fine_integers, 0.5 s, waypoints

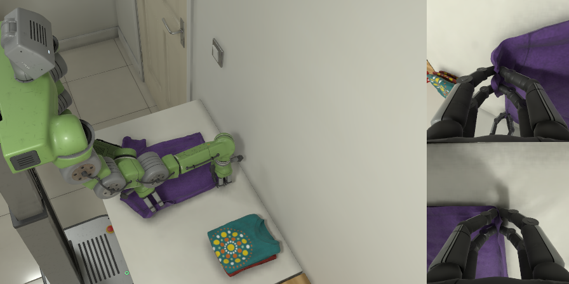R 604 -135 17, 1 1 -100, 0 -100 -1, 0, tips 18 -7 147, 18 9 148, -18 7 148, -18 -9 148. L 313 -165 67, 28 -39 -88, 0 91 -40, 0, tips 19 7 147, 18 -9 148, -18 -7 148, -18 7 147. Base. Camera 62 -1042 1658, 29 53 -79, 90 -43 5
60448,-13536,1727,-31359,-56,-81,0,1818,-680,14743,1842,850,14805,-1842,725,14818,-1842,-858,14764,31310,-16504,6720,-873,28024,-5920,5,1862,723,14661,1842,-882,14764,-1842,-710,14756,-1842,743,14719,0,0,0

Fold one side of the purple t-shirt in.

60451,-13246,2394,-31370,-50,-74,31,1819,2563,12566,1842,-3545,11427,-1842,-3825,11326,-1842,3552,11475,31353,-15408,7922,-762,28193,-5755,0,1856,-2301,12712,1842,3435,11563,-1842,3542,11505,-1842,-3381,11606,8,0,1
